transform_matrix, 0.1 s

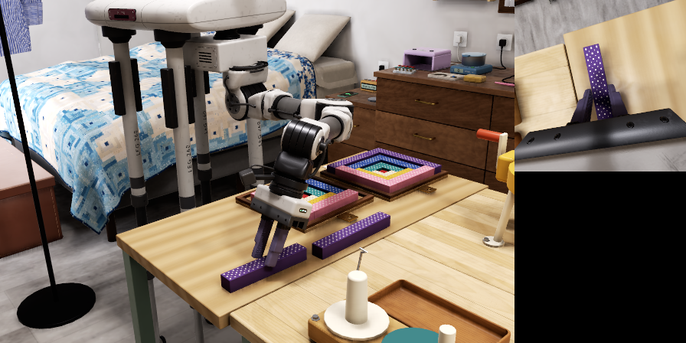R 734 -482 896, -8 -42 -90, -98 18 0, 29. Camera 1337 -1129 1391, -64 68 -35, 74 68 -4
matrix: -0.161 -0.984 -0.079 0.734 -0.889 0.179 -0.421 -0.482 0.428 0.002 -0.904 0.896; gripper: 0.029

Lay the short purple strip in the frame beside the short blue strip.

matrix: -0.161 -0.984 -0.079 0.734 -0.889 0.179 -0.420 -0.482 0.428 0.003 -0.904 0.905; gripper: 0.000
